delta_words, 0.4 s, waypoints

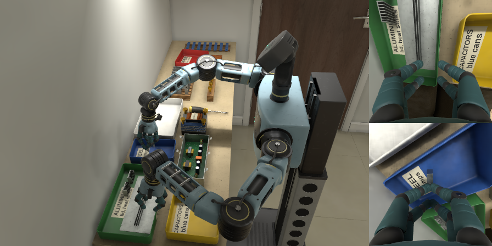R -212 998 1063, -12 98 -17, 82 0 -57, 0, tips 19 -5 130, 19 5 130, -19 4 131, -19 -5 130. L -165 953 710, -17 98 3, 97 18 -14, 26, tips 18 21 131, 19 -21 131, -19 -21 131, -19 21 131. Base. Camera 1069, -3 64 77, 100 5 0

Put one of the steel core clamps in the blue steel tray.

R down 23 near 1 tipaway 0 open 1t500505497i500492495m500491495r500508495 L right 0 tipaway 0 close 1i500500500m500500500r500500500 B500500500
